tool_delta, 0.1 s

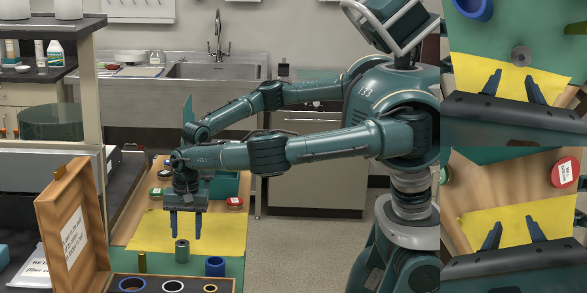R -68 699 1550, -1 100 9, 100 1 -3, 50. L -84 704 1336, 0 100 0, -99 0 11, 50. Base. Camera 760, 0 33 94, 100 -1 0

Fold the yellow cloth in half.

R505502518500500501500 L494498516501500499500
